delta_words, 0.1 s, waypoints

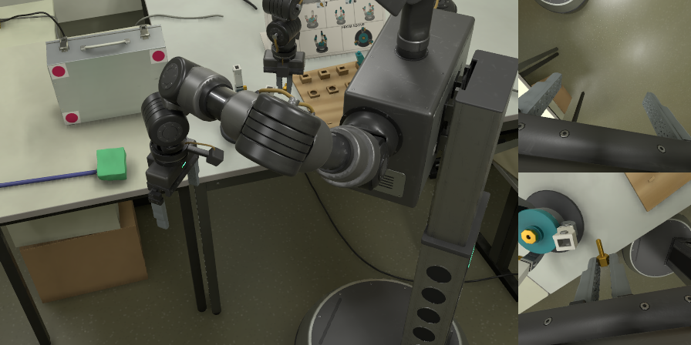R 33 1289 1596, 0 100 1, 99 0 -15, 15. L -186 1011 921, 0 100 0, -42 0 -91, 110. Base. Camera 1494, -2 71 70, 100 3 0

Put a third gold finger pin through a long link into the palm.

R left 64 down 40 near 18 cw 4 close 15 L away 1 B501500500
